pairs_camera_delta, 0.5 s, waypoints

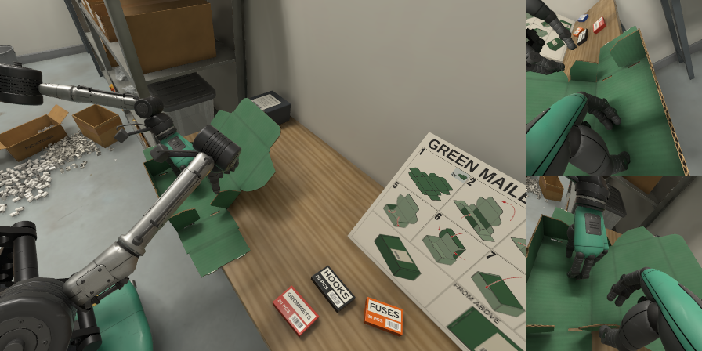R -114 14 660, -6 69 72, -10 -72 68, 36, tips 15 21 124, 24 72 125, 6 72 125, -10 40 66, -21 39 60. L -229 13 790, 0 70 72, -76 -46 45, 40, tips 15 -19 124, 24 -74 125, 6 -74 125, -10 -40 66, -21 -39 60. Base. Camera 1394, 1 -70 -72

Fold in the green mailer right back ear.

R: position x=+11 y=+1 z=-8 rotation rx=-1.7 ry=-13.3 rz=-10.9 grip=+1 thumb thumb_x=-1 thumb_y=+0 thumb_z=+0 index index_x=+0 index_y=+0 index_z=+0 middle middle_x=+0 middle_y=+0 middle_z=+0 ring ring_x=+0 ring_y=+0 ring_z=+0 little little_x=+0 little_y=+0 little_z=-1 | L: position x=-4 y=+9 z=+13 rotation rx=+0.9 ry=-0.8 rz=+0.9 grip=-1 thumb thumb_x=+0 thumb_y=+0 thumb_z=+0 index index_x=-1 index_y=+0 index_z=+0 middle middle_x=+0 middle_y=-1 middle_z=+0 ring ring_x=+0 ring_y=+0 ring_z=+0 little little_x=+0 little_y=+0 little_z=+0 | base forward=+0 left=+0 turn_left=+0.0
